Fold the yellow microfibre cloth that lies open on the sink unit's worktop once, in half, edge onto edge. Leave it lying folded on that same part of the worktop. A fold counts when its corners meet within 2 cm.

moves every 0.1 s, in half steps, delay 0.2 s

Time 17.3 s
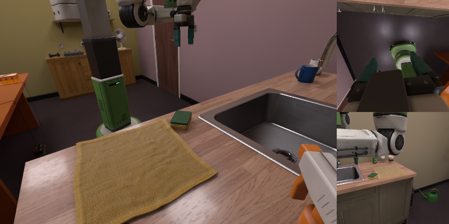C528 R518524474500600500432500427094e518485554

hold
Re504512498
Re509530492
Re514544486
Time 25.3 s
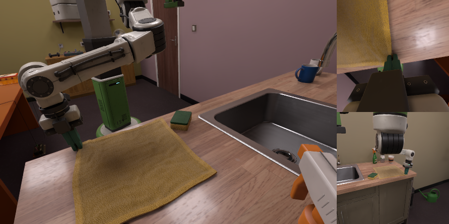C528 R423584354510599505411512456005e485508395

R502500501
R503488503497500503500
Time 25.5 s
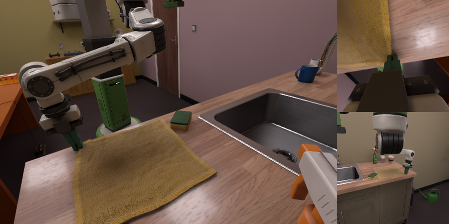C528 R423584354510599505411512456005e485508395

R506474502496500507500
R512454502494500513495e548476512
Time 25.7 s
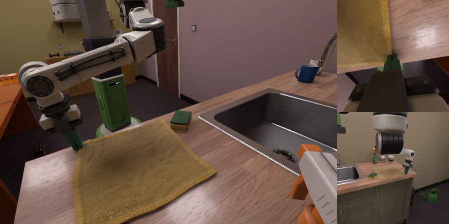C528 R423584355510599505411511456003e486508395

R519438503491500516500
R526434504494500513500
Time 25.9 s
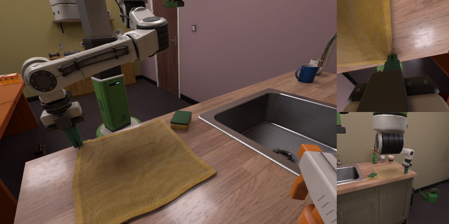C528 R424581355507600504411508456003e487507396

R527438502
R523452501
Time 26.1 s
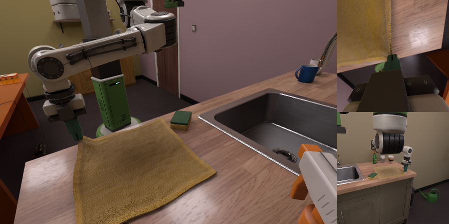C528 R427572355500600500410500456002e496503398

R517466501
R510484501
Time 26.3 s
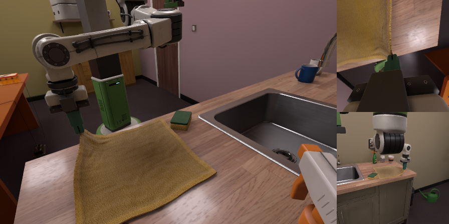C528 R429568355500600500410500456002e498501399

hold
hold
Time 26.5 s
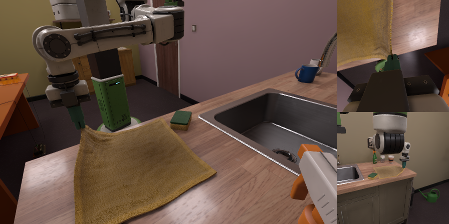C528 R431565355500600500410500456002e500499400

R499500502
hold
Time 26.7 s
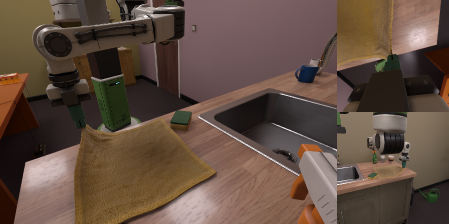C528 R431565355500600500410500456002e500499400

R503492500
R511478496e509482502
